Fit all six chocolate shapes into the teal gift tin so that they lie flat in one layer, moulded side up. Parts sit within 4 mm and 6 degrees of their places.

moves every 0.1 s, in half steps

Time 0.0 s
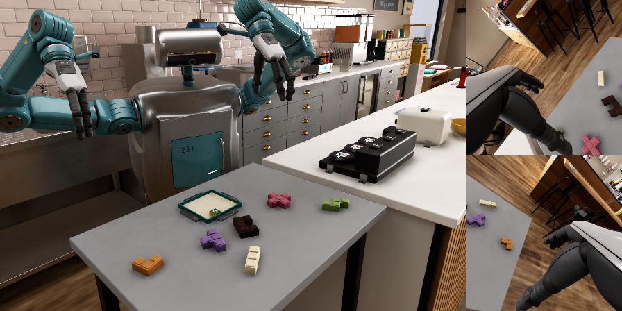C521 R417546423500600500551500414096t515488623i521606624m504606625e353544462 L520535455500600500449500586096t515512623i521394624m504394625e549516529

hold
R499494502 L499494502e501504492
R499478504e508494490 L499478504e501512479
R499460504498500499500e518490479 L497460503498500499500e495510471
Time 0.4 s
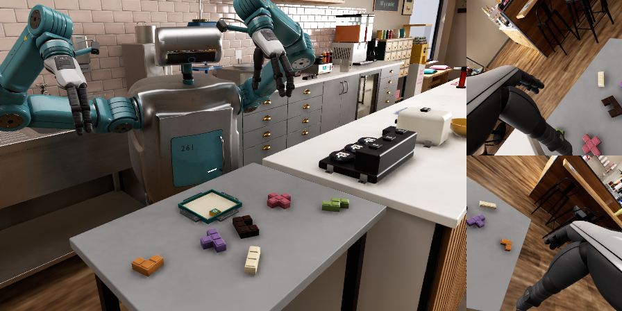C521 R417542423500600500551500414096t515488623i521606624m504606625e353543461 L520532455500600500449500586096t515512623i521394624m504394625e549517527

R497452501e523482476 L499450502e489502471
R498450499e521474482 L500450500e483494475
R500456500e520474485 L501458498e484492480
R503464499e519478487 L501468498e485494480
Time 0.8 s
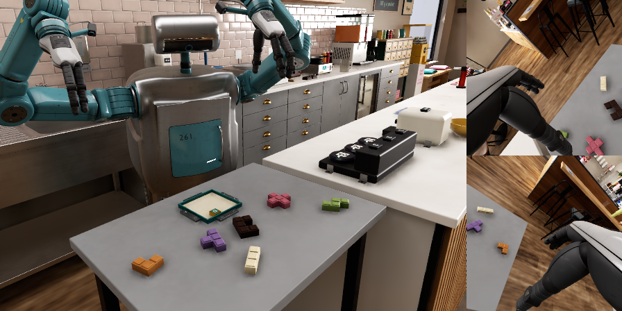C521 R417532423500600499551499414096t515488623i521606624m504606625e357539457 L520522455500600499449501586096t515512623i521394624m504394625e547516522

R504478495502500501500e514486490 L503480497502500501500e489502482
Re514500490 L503494497e491512482
R501502498 L501502496e494514487
Le496504494
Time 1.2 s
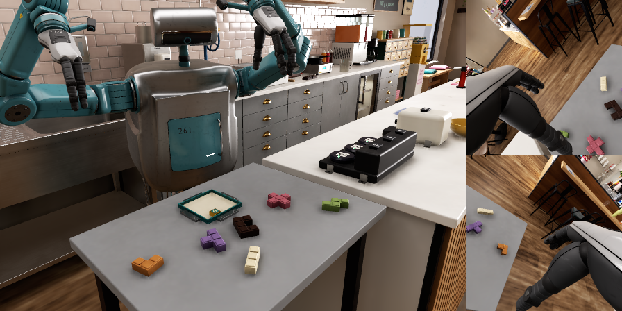C521 R417531423500600500551500414096t515488623i521606624m504606625e360538455 L521521454500600500449500586096t515512623i521394624m504394625e545518519

hold
hold
R504504499t500501501i500499501m500498500
R515512494500504500500t500505501i500495501m500495500
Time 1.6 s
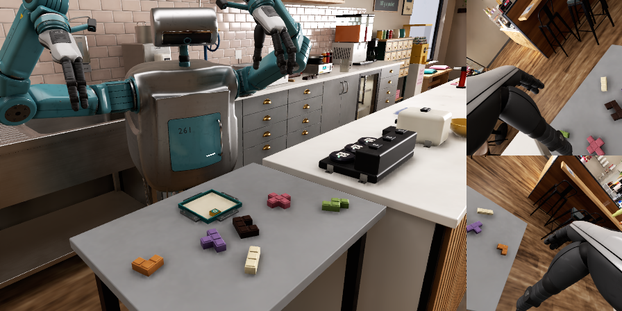C521 R418531423500600500551500414096t515489623i521604625m504605625e360538455 L520520455500600500449500586096t515512623i521394624m504394625e545517519

R535526491500508500500t500504501i500495501e506498494
R555540487500512500500t500506501i500494501m500495500e515498488
R573554482500516500500t500503501i500499500m500499500
R584562477500520500500t500512502i500493501m500497500
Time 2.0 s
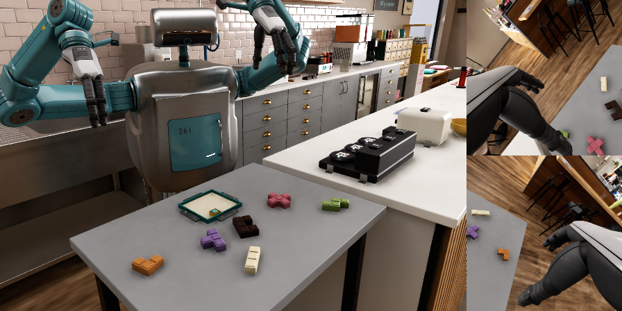C521 R430541419500600500542500409090t515495625i521599626m504601625e364538452 L520520455500600500449500586096t515512623i521394624m504394625e545518519

R586564476500520500500t500501500i500499500
R585564478498520499500t500507501i500495501m500497500
R585564478498520499500t500516501i500489501m500493500
R585566478500520500500t500497499i500502499m500499500
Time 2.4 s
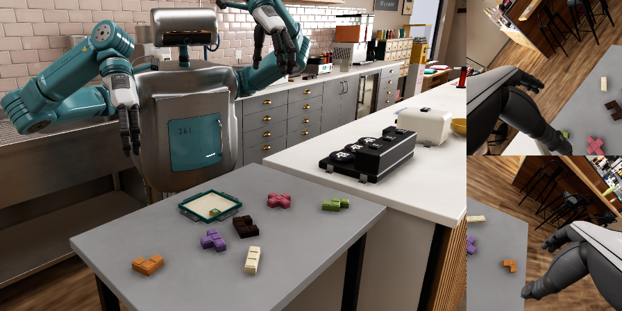C521 R448554415500600500528500404070t515507626i521590627m504595625e377542445 L520520455500600500449500586096t515512623i521394624m504394625e545517519

R585566478500520500500m500501500
R585564478498520499500
R585564478498520499500
R585564478498518499500i500501500
